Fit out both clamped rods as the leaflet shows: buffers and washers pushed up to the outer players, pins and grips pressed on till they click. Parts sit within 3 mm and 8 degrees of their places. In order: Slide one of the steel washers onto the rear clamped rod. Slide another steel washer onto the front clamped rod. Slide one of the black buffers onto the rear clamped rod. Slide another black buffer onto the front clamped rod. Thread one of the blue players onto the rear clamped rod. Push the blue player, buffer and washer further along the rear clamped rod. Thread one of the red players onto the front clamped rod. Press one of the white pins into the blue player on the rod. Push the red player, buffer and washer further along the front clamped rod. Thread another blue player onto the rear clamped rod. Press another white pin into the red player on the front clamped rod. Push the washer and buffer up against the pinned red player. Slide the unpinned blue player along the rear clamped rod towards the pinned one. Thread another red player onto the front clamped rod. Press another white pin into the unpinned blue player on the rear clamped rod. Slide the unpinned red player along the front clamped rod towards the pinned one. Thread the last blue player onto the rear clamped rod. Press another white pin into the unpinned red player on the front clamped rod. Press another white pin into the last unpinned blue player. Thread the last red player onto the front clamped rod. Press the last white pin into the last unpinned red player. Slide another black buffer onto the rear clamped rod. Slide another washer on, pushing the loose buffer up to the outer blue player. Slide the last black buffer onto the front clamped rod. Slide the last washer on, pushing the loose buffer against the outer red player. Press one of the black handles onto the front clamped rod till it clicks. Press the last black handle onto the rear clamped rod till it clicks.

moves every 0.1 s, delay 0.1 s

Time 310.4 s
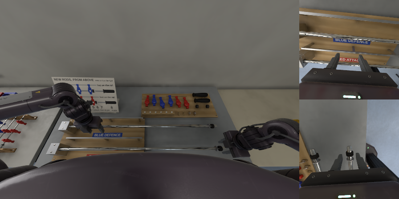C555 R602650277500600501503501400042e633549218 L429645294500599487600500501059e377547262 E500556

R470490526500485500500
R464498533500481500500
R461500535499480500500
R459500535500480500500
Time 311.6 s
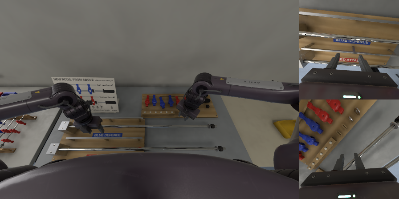C556 R551649322500600499581500441031e612553292 L430645293500599487600500501059e377547261 E500556

R460508535501481500500e455502535
R460509535501481500500e453501531
R460511534501481500500
R461512534500481501500
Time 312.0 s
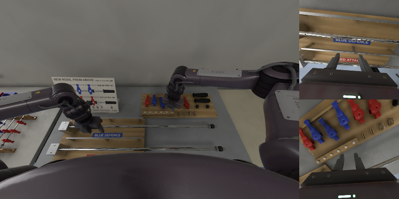C556 R533654338501600500594499467031e592554306 L430645293500599487600500501059e377547261 E500556

R462512534500480501500
R465513531501480500500
R469513527501482500500
R478514519501488500500
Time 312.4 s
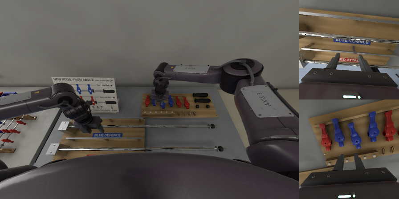C556 R517659352501600499600499496031e570557311 L430645293500599487600500501059e377547260 E500556

R489518510501495501500
R497516504
R501507501
hold
